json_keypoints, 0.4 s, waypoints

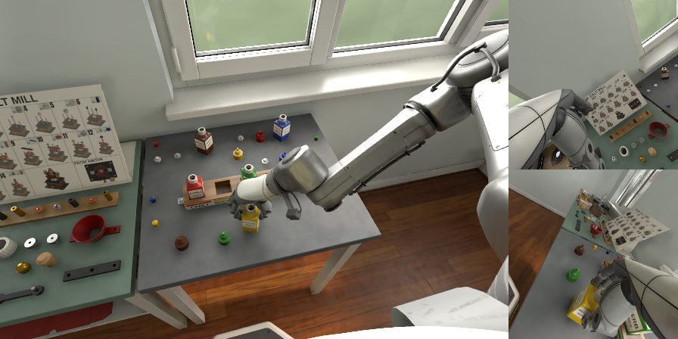R 448 -80 58, 0 0 -100, 40 92 0, 38, tips 14 22 134, 26 76 135, 7 76 135, -11 44 66. L 441 516 481, 0 0 -100, -100 0 0, 104, tips 9 10 133, 25 -112 135, 7 -113 135, -11 -113 131. Base. Head -13 51. Camera 128 -16 659, 61 -14 -78, -23 -97 0
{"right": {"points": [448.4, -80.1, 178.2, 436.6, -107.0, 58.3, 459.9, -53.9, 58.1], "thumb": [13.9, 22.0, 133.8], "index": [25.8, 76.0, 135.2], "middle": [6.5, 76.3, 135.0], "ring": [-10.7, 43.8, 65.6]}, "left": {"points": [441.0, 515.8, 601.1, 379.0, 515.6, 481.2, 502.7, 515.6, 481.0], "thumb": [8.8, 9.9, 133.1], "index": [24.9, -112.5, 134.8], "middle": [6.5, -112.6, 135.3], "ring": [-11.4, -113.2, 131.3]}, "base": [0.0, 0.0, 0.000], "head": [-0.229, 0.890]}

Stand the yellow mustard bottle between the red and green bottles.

{"right": {"points": [452.2, -79.7, 196.7, 442.9, -98.6, 76.6, 461.6, -59.8, 76.8], "thumb": [14.9, 43.0, 129.7], "index": [24.6, 64.5, 132.4], "middle": [6.5, 65.3, 132.0], "ring": [-10.8, 45.6, 60.6]}, "left": {"points": [441.1, 515.6, 601.1, 379.1, 515.4, 481.2, 502.8, 515.5, 481.0]}, "base": [0.0, -0.1, 0.000]}
